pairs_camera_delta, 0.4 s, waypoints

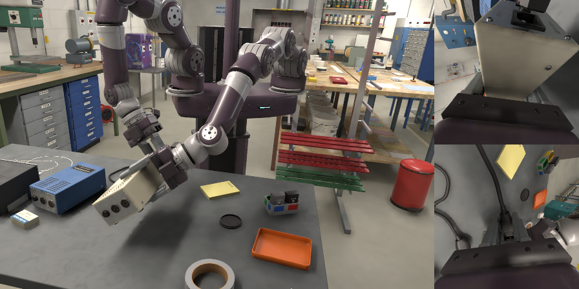R -158 44 891, 53 85 1, 79 -49 -37, 27. L -198 105 761, -85 53 -3, 52 83 21, 71. Base. Camera 505, 4 -93 -37

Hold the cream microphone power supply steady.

R: position x=+2 y=-7 z=+18 rotation rx=+0.9 ry=-1.8 rz=+4.6 grip=-27 | L: position x=-1 y=+9 z=+4 rotation rx=+0.1 ry=-0.1 rz=+0.4 grip=-10 | base forward=+0 left=+0 turn_left=+0.0
